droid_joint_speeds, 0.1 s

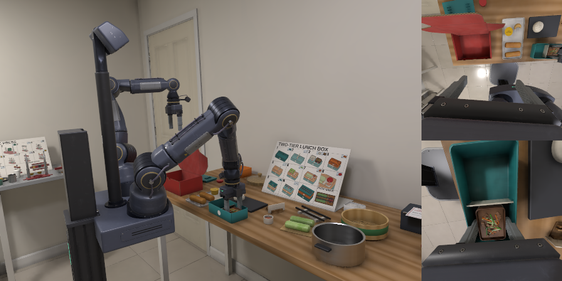R joints 14 47 21 109 -59 43 -43, 439 -173 34, 0 0 -100, 100 7 0, 58. L joints -40 0 -25 95 -20 90 15, 361 235 387, 0 0 -100, 0 -100 0, 110. Torso joints 591. Base. Camera -254 -1208 559, 49 86 -16, 86 -50 -5

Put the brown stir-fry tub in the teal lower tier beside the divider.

[0.00, 0.00, 0.00, 0.00, 0.00, 0.00, 0.00, 0.34, 0.00, 0.00, 0.00, 0.00, 0.00, 0.00, 0.00, 0.00, 0.000, 0.000, 0.000, 0.00]
